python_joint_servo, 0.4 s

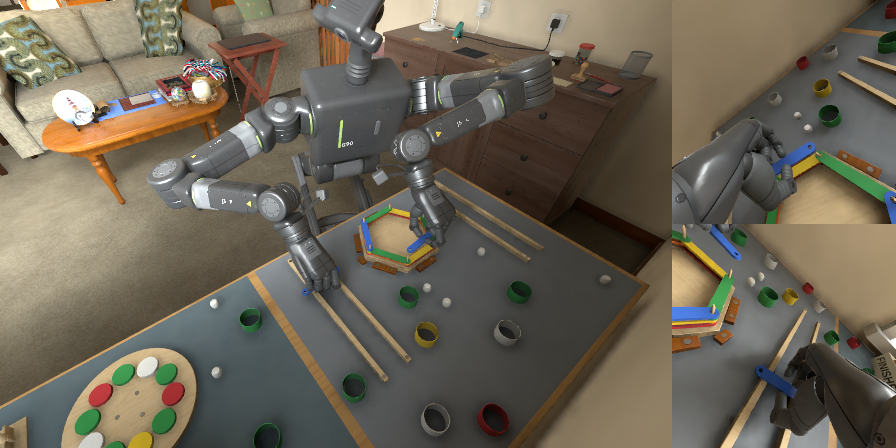R joints 81 69 -64 123 65 -65 32, 506 -242 7, 0 0 -100, 92 40 0, 14, tips 17 27 107, 17 67 108, 7 44 74, -10 40 66, -21 39 60. L joints 131 15 -107 110 74 -84 114, 517 9 72, 1 -4 -100, -95 -31 0, 4, tips 19 -32 107, 19 -59 108, 7 -45 65, -10 -42 58, -22 -41 52. Torso joints 117. Base. Camera 940 -333 637, -68 20 -70, 31 95 -3
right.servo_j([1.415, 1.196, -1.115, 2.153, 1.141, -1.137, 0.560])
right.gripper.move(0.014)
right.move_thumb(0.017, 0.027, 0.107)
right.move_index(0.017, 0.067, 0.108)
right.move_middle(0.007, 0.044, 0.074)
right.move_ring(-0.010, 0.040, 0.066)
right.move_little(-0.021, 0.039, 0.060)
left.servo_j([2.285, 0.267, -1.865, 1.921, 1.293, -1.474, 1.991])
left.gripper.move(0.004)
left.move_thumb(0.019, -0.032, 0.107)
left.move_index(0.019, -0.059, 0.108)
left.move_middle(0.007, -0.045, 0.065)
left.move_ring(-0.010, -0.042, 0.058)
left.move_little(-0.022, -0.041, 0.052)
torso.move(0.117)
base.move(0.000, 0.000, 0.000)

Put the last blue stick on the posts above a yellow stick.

right.servo_j([1.412, 1.195, -1.117, 2.152, 1.138, -1.135, 0.560])
right.gripper.move(0.004)
right.move_thumb(0.017, 0.032, 0.107)
right.move_index(0.018, 0.058, 0.108)
right.move_middle(0.007, 0.044, 0.075)
left.servo_j([2.251, 0.305, -1.885, 1.964, 1.229, -1.405, 2.057])
left.gripper.move(0.000)
left.move_thumb(0.019, -0.036, 0.104)
left.move_index(0.019, -0.054, 0.106)
left.move_ring(-0.010, -0.042, 0.057)
torso.move(0.118)
